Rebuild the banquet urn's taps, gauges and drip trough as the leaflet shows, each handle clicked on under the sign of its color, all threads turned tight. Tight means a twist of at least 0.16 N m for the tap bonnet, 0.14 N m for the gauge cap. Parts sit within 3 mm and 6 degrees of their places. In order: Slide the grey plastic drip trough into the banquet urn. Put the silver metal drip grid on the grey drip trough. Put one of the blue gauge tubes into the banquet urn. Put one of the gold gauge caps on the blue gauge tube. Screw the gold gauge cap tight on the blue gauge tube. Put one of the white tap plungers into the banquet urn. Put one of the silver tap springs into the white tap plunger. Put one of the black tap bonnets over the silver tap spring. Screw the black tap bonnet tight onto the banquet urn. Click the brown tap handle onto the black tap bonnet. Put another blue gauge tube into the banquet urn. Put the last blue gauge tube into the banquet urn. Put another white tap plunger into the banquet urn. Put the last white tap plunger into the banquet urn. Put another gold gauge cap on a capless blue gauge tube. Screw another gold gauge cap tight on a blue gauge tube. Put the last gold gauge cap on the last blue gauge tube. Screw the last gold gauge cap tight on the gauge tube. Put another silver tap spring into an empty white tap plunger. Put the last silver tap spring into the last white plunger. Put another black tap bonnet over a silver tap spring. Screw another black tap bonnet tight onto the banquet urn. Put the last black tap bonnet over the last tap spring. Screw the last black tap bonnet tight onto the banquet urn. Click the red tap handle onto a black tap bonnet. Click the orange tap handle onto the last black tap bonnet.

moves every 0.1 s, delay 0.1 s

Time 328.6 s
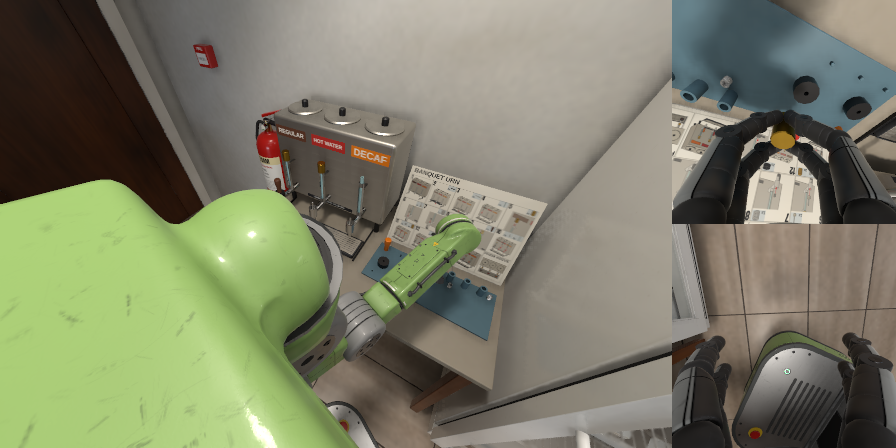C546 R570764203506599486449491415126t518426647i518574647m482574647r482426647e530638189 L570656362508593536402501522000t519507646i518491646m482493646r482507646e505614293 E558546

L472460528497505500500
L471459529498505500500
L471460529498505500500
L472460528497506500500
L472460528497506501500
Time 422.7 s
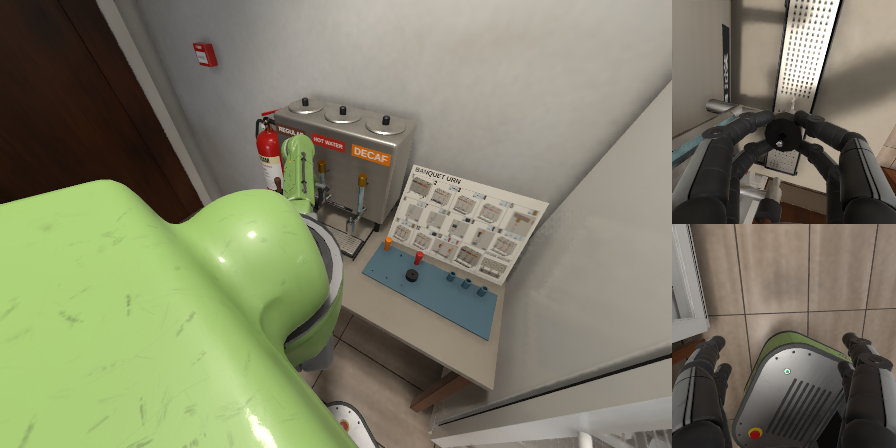C546 R570764203506599486449491415126t518426647i518574647m482574647r482426647e530638188 L474647415509598515443517419020t519518645i518481646m482481646r482518646e476593329 E558546

L500498498506559509500
L500498499507559509500t500492497
L500498499507559509500
L500497499507559509500
L500497498507559509500i500514495m500518492r500482492
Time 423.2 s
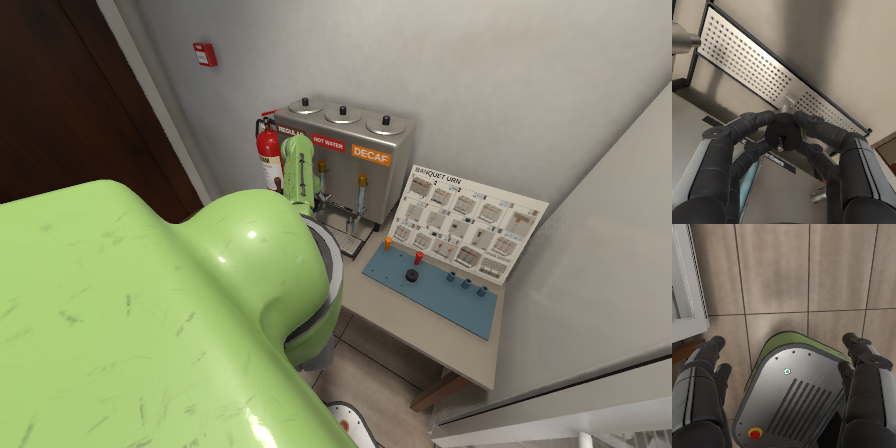C546 R570764203506599486449491415126t518426647i518574647m482574647r482426647e530638188 L474647415509599514400509503018t519517644i518483644m482481646r482518646e476597330 E558546

L500497498507560509500
L499498499507560509500t499494499i500511497m500513494r500483493
L499498499507560509500t498493498i500513496m500514494r500481492
L499498499507559508500t498492498i500515496m500514494r500480491
L499498498507560508500t497492497i500517494m500513494r500483493
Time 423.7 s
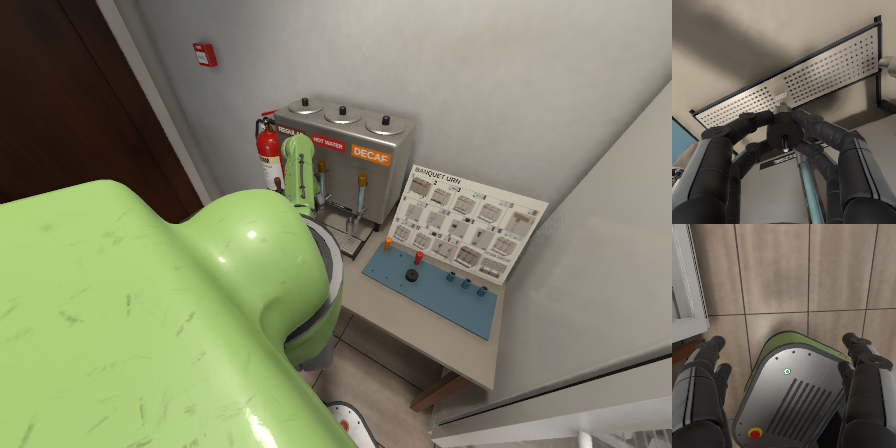C546 R570764203506599486449491415126t518426647i518574647m482574647r482426647e530638188 L474647415509599514454492588019t521516645i518480645m482485645r482518646e476602331 E558546

L500498499506554507500t497496498
L500498499505546507500t497498499i500512496m500511496r500484495
L499498500504536506500t495498499i500513496m500508497r500489496
L497498501503527505500t493502500i500511497m500503498r500492497
L497498501502516503500t491504500i500509498m500498499r500497499
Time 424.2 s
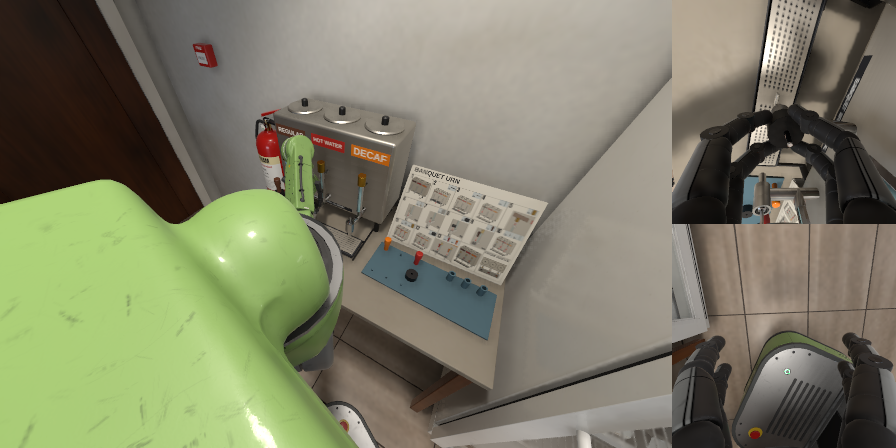C546 R570764203506599486449491415126t518426647i518574647m482574647r482426647e530638189 L475647415510599514535483592017t527511644i518479646m482489644r482514645e476606332 E558546

Lt495499499i500508498m500494501r500503501
Lt497493497i500512497m500496500r500502501
L495498500501502501500t499488495i499519494m499502498r499495498
Lt499487495i499522493m499505498r500487495
Lt499488495i498522493m498505498
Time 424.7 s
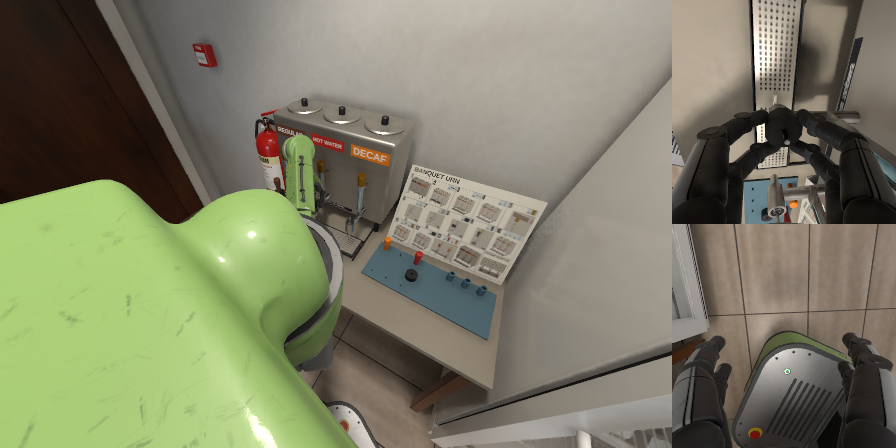C546 R570764203506599486449491415126t518426647i518574647m482574647r482426647e529638189 L475647415509599514547483587028t520520646i518476646m482489644r482514644e476606332 E558546

Lt499491497i499516496m499503499r500494498
Lt499497499i500505499m500501499r500501500
Lt500501500i500499500m500499500r500504501
Li500499500m500498500r500504501
Lt499502500i500498500m500497500r500504501
Lt499503500i500498500m500496500r500505501
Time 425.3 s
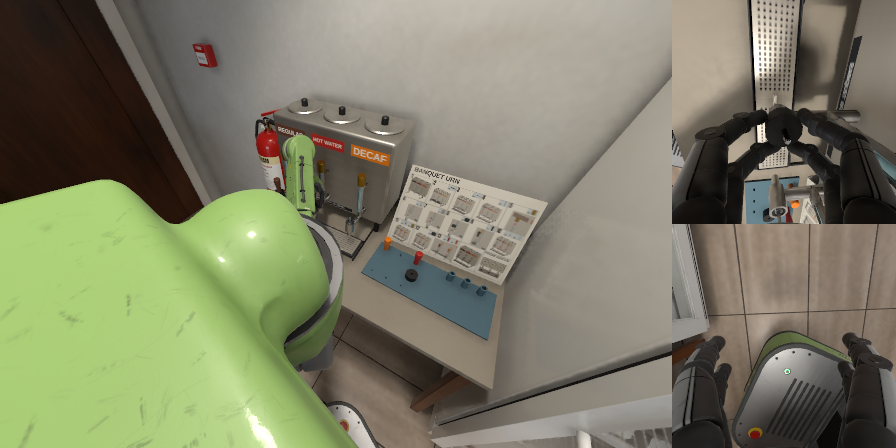C546 R570764203506599486449491415126t518426647i518574647m482574647r482426647e529638189 L475647415509599514548483586031t521521646i518474646m482489644r482512644e476606332 E558546

Lt499505500i500496500m500491501r500510501
Lt499505500i500496500m500484502r500511502
Lt498503500m500482502r500509502
Li500500501m500484501r500506501
L500499499i500503500m500494501
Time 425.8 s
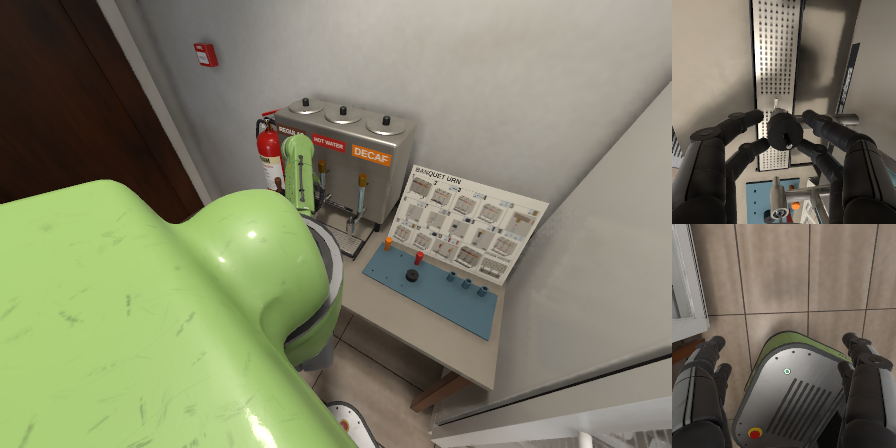C546 R570764203506599486449491415126t518426647i518574647m482574647r482426647e530638188 L474646415509599515548483586042t519527646i518469646m482473646r482524646e476606332 E558546

L501490498i500504500m500501501
L501481497t500502501i500501500m500502501r500503501
L503472495501500499500
L507470491502498498500t500502500i500499500
L516480483503493496500
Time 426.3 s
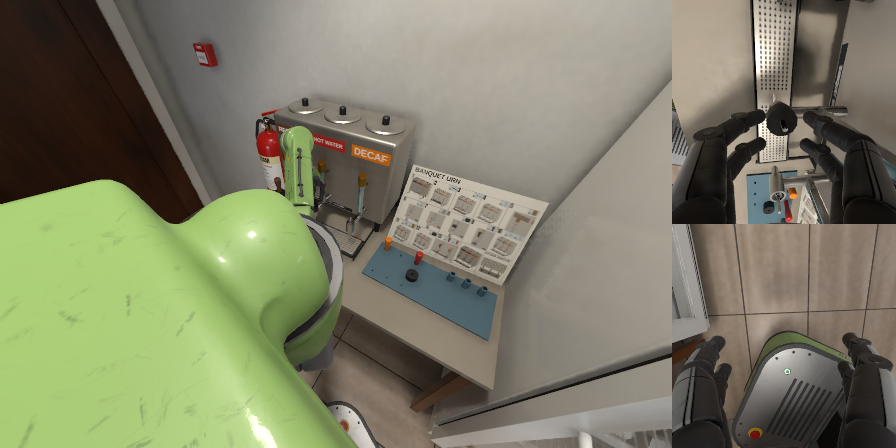C546 R570764203506599486449491415126t518426647i518574647m482574647r482426647e530638188 L475638414510598516548482586041t519529647i518471647m482471647r482528647e476603332 E558546

L525494476504487494500r500501500
L531500473505483494500
L534500474505482494500
L535499474504482494500
L537498474504482494500
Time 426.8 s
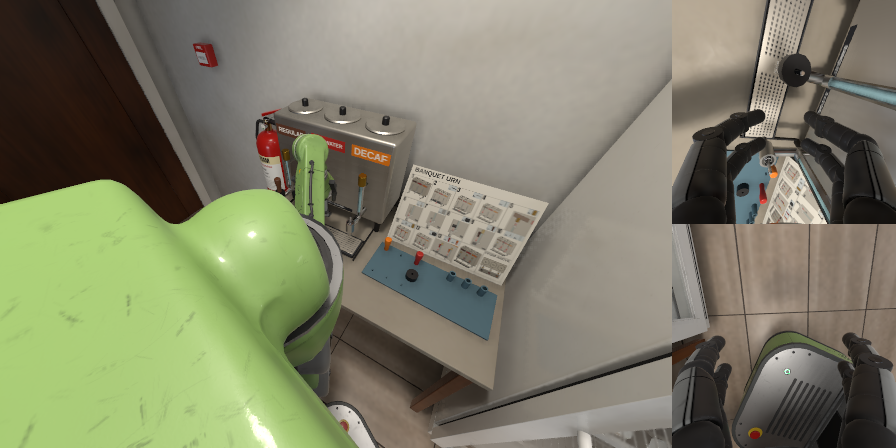C546 R570764203506599486449491415126t518426647i518574647m482574647r482426647e530638189 L491635402513595529519469593042t519529646i518471647m482471647r482529647e482610315 E558546

L539497474503482494500
L541497474502482494500
L542499476500481494500
L542502477499481494500
L541506479498482494500
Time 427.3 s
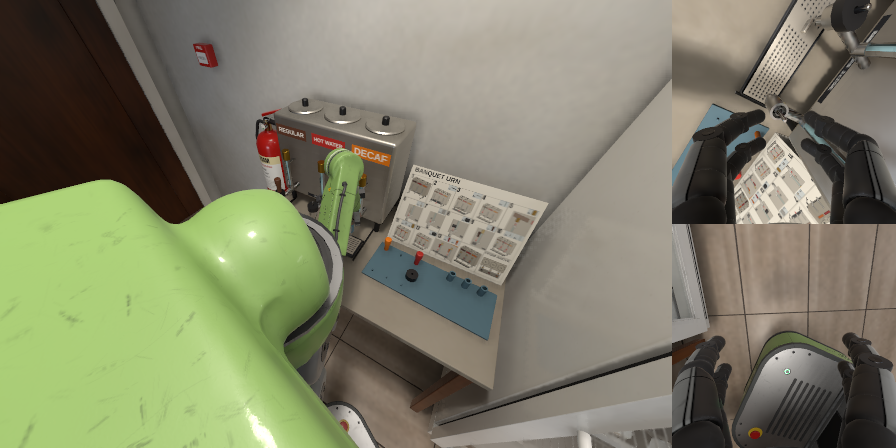C546 R570764203506599486449491415126t518426647i518574647m482574647r482426647e530638189 L510634391511593536488465593042t519529646i518471647m482471647r482529647e488613303 E558546

L540510479496482494500
L537515479495482494500
L535519479494483494500
L533522479493483495500
L532522480492483495500
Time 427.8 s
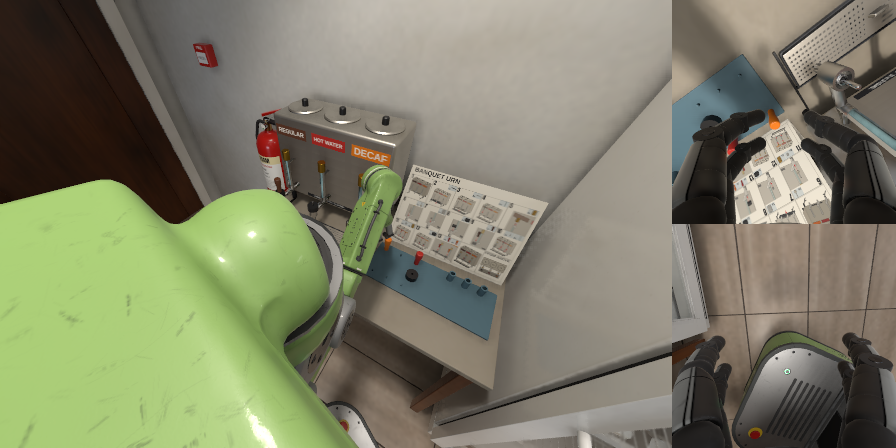C546 R570764203506599486449491415126t518426647i518574647m482574647r482426647e530638189 L530642380509594532455475586042t519529646i518471647m482471647r482529647e492613297 E558546

L531523480492483495500
L531524480492483495500
L530524480492483495500
L530524480492483496500
L529524481492483496500
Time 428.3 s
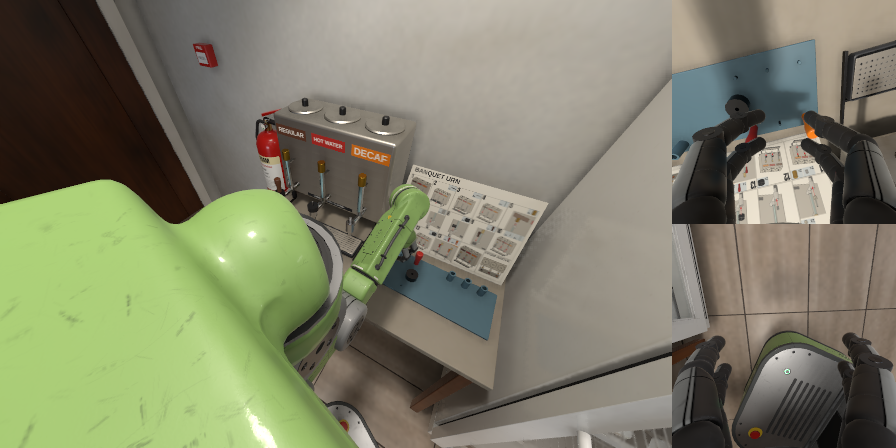C546 R570764203506599486449491415126t518426647i518574647m482574647r482426647e530638189 L547655370508597522429490570042t519529646i518471647m482471647r482529647e497613296 E558546

L528523482493485496500
L524520484495487497500
L520516486497490498500
L515512489
L510508492499498499500
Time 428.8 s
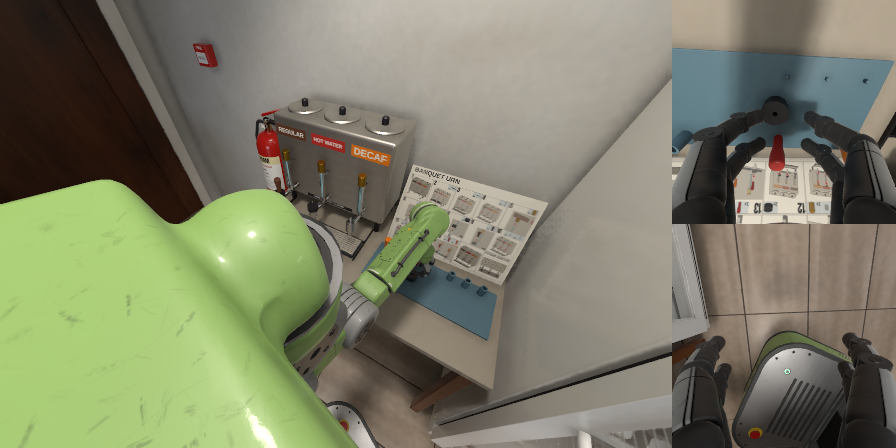C546 R570764203506599486449491415126t518426647i518574647m482574647r482426647e530638189 L560666362508599514414499551042t519529646i518471647m482471647r482529647e502613297 E558546

hold
L501500498
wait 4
L499500500
hold
hold
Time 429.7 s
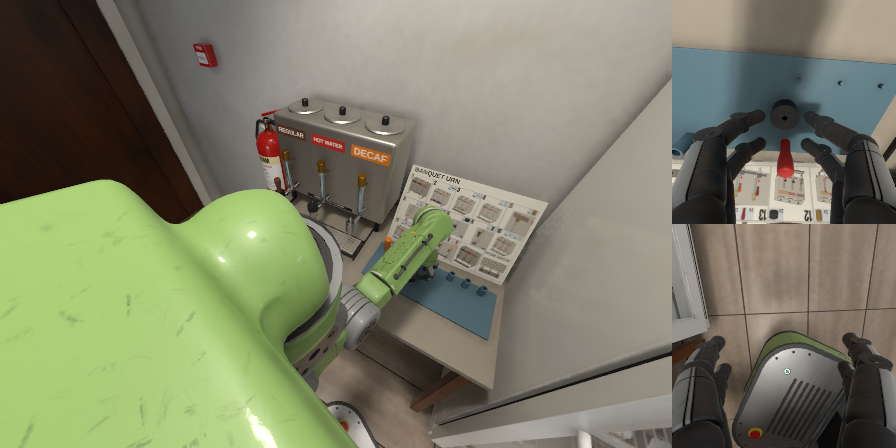C546 R570764203506599486449491415126t518426647i518574647m482574647r482426647e530638189 L562667361508599514414500551042t519529646i518471647m482471647r482529647e503614297 E558546

L499499500
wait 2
L500506499t500499500i500503499m500503499r500497499
L500512499t500495499i500509498m500509498r500491498
L499517500t500499500i500503500m500503500r500497500
L499516500t500495499i500507499m500507499r500493499
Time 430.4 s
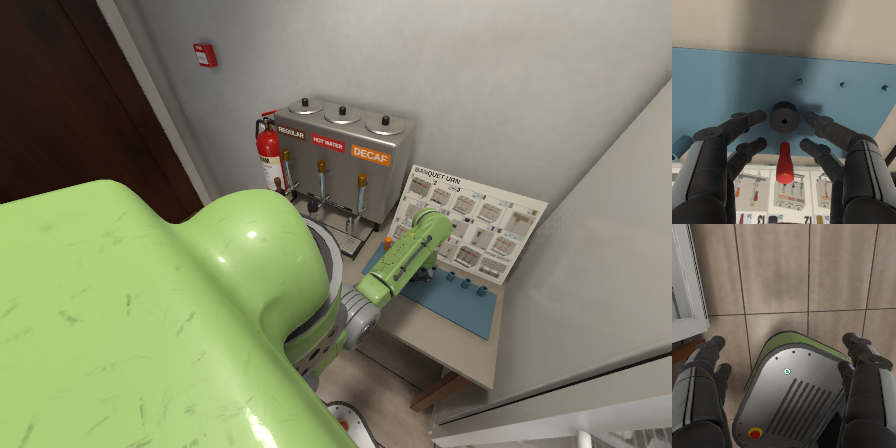C546 R570764203506599486449491415126t518426647i518574647m482574647r482426647e530638189 L562670361508599513414500551038t519528646i518474646m482474646r482526646e503615297 E558546

L499513499t500501501i500496501m500496501r500504501
L500509499
Le499511499
Lt500501500m500498500
Le499507499
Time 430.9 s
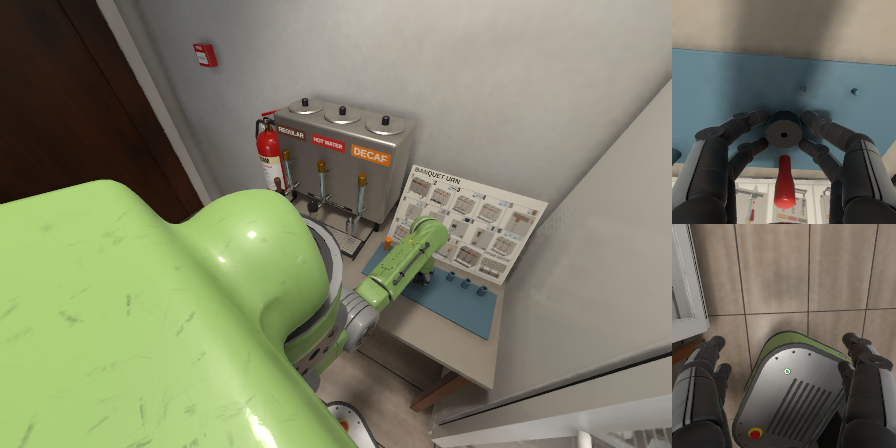C546 R570764203506599486449491415126t518426647i518574647m482574647r482426647e530638189 L562676361508599514414500551037t519527647i518473646m482473647r482526647e503618297 E558546

Lt500497500i500503500m500503500r500497500
L499500499t500491500i500508500m500509500r500495500
Lt500495500i500510500m500510500r500495500
Lt500494500i500505500m500505500r500495500
Lt500498500i500504500m500504500r500495500
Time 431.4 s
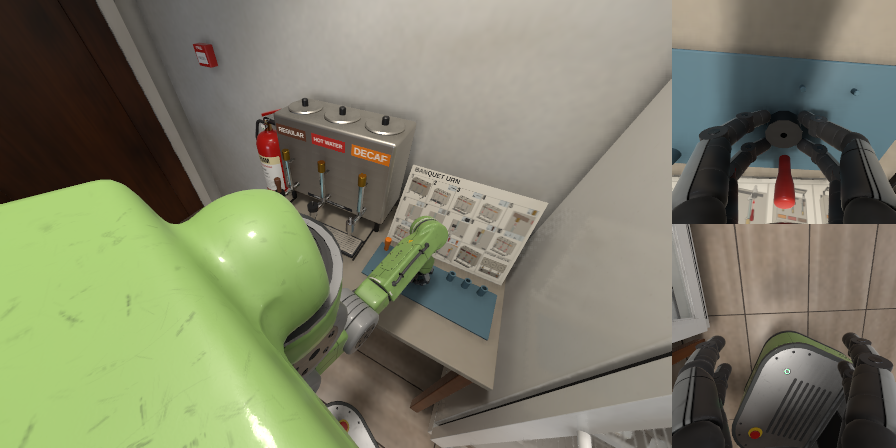C546 R570764203506599486449491415126t518426647i518574647m482574647r482426647e530638189 L562676361508599514414500551027t519522647i518479647m482479647r482523647e503619297 E558546

Lt500499500i500501500m500501500r500498500
Lt500494497i500509497m500509497r500493497
Lt500488496i500517494m500516494r500485495
L499499500t500485494i500522491m500521491r500480492
L499493500m500519492
L499487499i500520492r500483493
